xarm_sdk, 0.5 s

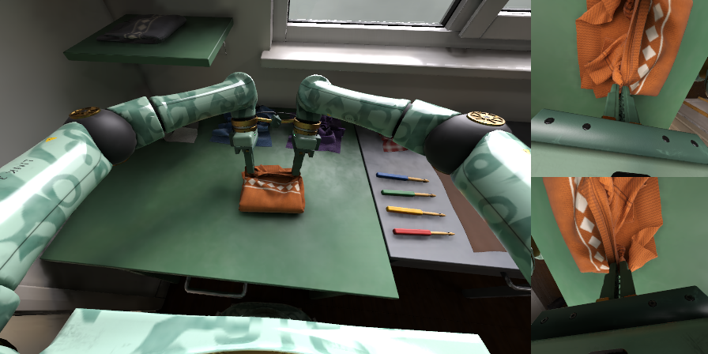R 525 -69 815, -38 9 -92, 92 2 -38, 4. L 525 66 816, -38 -9 -92, -92 4 38, 4. Base. Head 3 55. Camera 181 4 1263, 57 3 -82, 5 -100 0
right.set_servo_cartesian([524.6, -69.4, 814.5, -157.5, -5.4, 89.1])
right.set_gripper_position(32)
left.set_servo_cartesian([524.6, 66.5, 816.2, 157.6, -6.0, -90.2])
left.set_gripper_position(34)
base.move(0.0, 0.0, 0.0)
head.move(3.0, 54.9)

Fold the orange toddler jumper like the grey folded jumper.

right.set_servo_cartesian([532.2, -70.6, 796.3, -155.4, -5.3, 89.1])
right.set_gripper_position(0)
left.set_servo_cartesian([532.7, 65.6, 797.6, 155.4, -5.7, -90.4])
left.set_gripper_position(0)
